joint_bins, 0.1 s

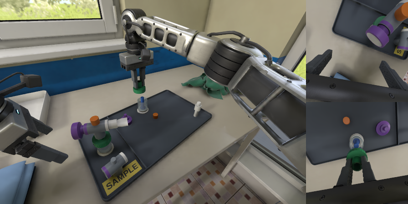R joints 98 10 -81 51 -91 103 -161, 568 -83 883, 1 0 -100, -39 92 0, 20. L joints 85 62 -69 127 -85 84 8, 377 171 851, 19 -29 -94, -84 -54 0, 110. Torso joints 228. Base. Head -15 36. Camera 125 -22 1117, 78 -21 -59, -26 -97 0

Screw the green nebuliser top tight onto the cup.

127 127 128 127 128 127 128 0 128 128 128 128 128 128 128 255 128 128 128 128 128 128
